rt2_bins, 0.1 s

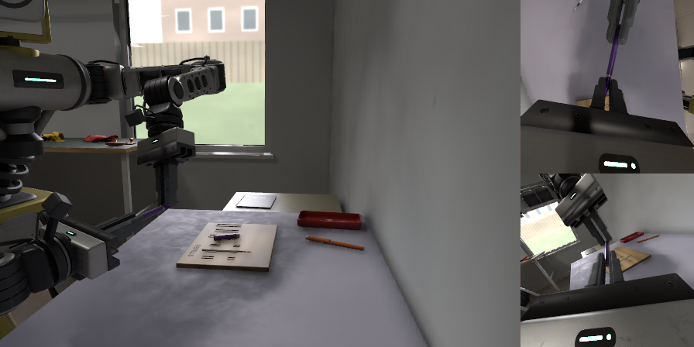R 393 -109 139, 22 97 10, 97 -21 -12, 8. L 408 -27 158, 20 -35 -91, -93 24 -29, 8. Base. Camera 780 -617 334, -31 93 -19, 95 31 0

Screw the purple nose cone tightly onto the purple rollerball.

0 128 128 128 128 129 128 254 128 130 128 128 128 128 255 128 128 128
